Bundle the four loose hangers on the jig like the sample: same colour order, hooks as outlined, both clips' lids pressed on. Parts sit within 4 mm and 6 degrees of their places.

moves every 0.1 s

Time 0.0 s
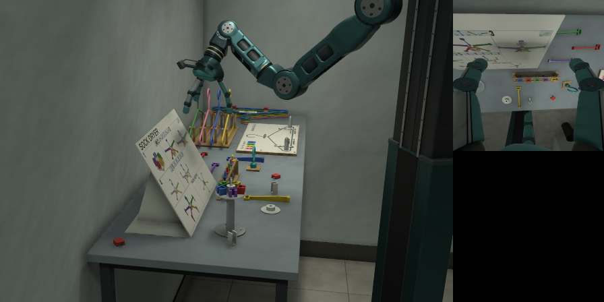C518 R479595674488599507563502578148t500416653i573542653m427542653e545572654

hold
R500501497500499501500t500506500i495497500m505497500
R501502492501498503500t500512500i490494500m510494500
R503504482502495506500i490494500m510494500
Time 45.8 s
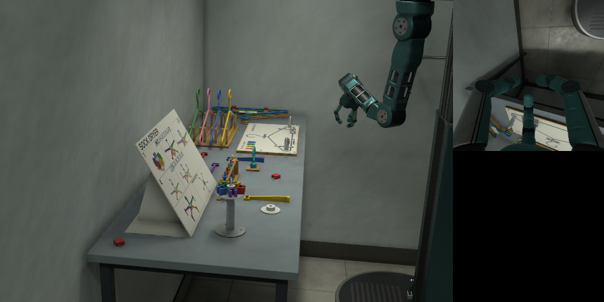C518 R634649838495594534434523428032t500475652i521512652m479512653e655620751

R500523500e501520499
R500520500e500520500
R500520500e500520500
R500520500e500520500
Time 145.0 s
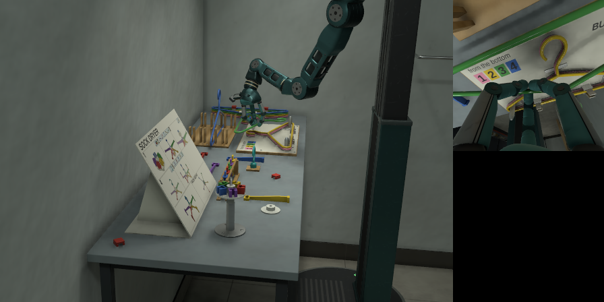C518 R530647817522597496585483550007t500490650i508505650m485508653e575600779

R499491507510491503500m513493493
R500487510515487504500
R500483512518485504500
R501481514520484504500
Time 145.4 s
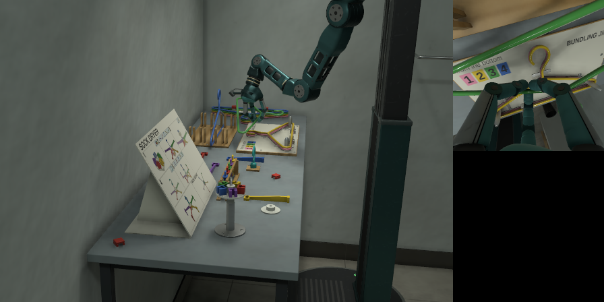C518 R530642822515597520576476561008t500490650i508505650m485508653e577602775

R501480514521483503500
R502479514521482502500
R503479514521481501500
R504479514521480499500
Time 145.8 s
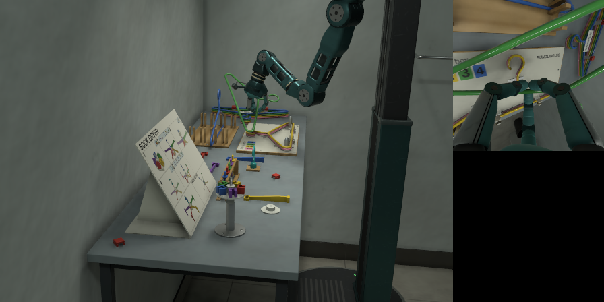C518 R530633829501586551559458569008t500490650i508505650m485508653e581605769

R505479514521478497500
R505480515522475495500
R506483516522473492500
R508486515521472488500
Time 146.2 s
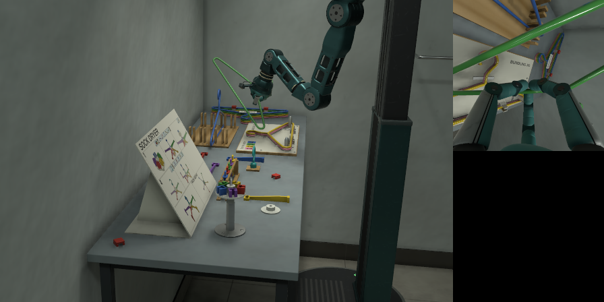C518 R532624836483566573529432567008t500490650i508505650m485508653e586607765

R509491513519471485500
R509496512516470483500
R511503511513470481500
R512508510510469479500
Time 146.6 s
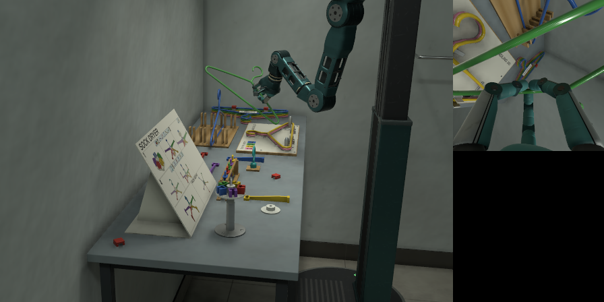C518 R536621842463554576483416551008t500490650i508505650m485508653e590608763

R512513509507470478500
R513517509505470478500
R514520508502470477500
R514521507500470476500
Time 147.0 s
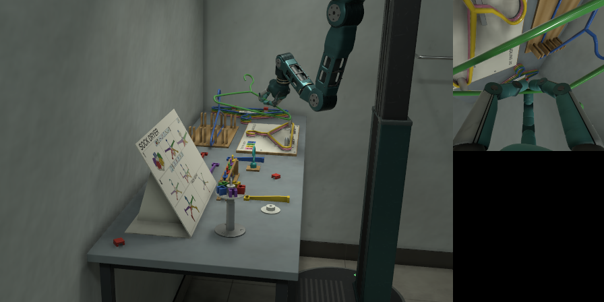C518 R541629845451563560438426526008t500490650i508505650m485508653e591608765

R513522506497471476500
R513521505496471476500
R513519503495471476500
R513517502493472477500
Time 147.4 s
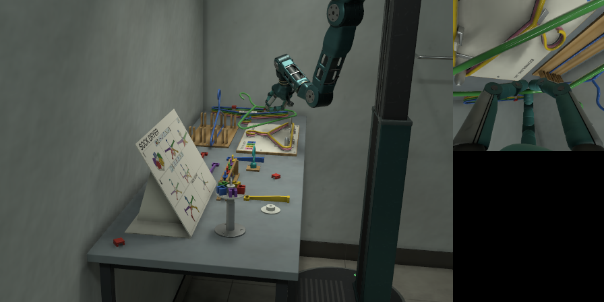C518 R547639847456583534411455494008t500490650i508505650m485508653e588606772

R513514502492473478500
R512512501492474479500
R510511500493477481500
R509511499493481483500
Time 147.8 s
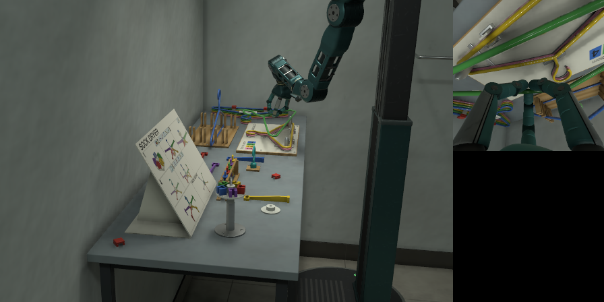C518 R553645847475596510409481463008t500490650i508505650m485508653e584602779

R506509499495486488500
R503506500497492493500
R502503500
R501501500500499500500
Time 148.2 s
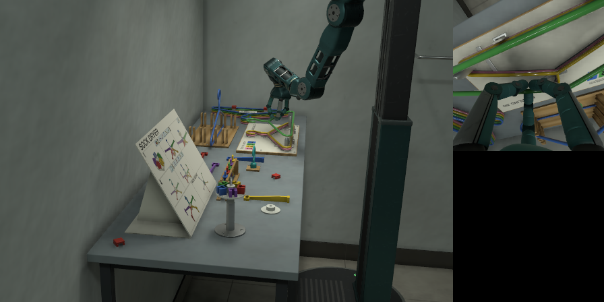C518 R556648847487599501414489451008t500490650i508505650m485508653e582601782

hold
hold
hold
R499504499499501499500
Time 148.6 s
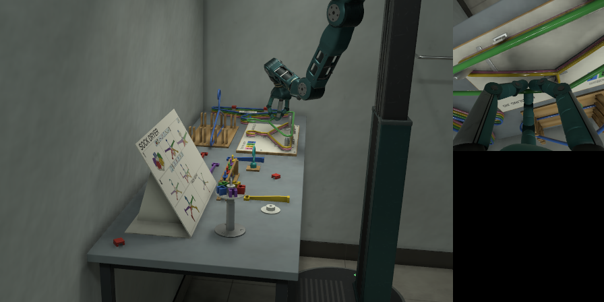C518 R556648847486599502414489451008t500490650i508505650m485508653e582601781

R499508498499501498500
R499512499
R500515499
R499513500
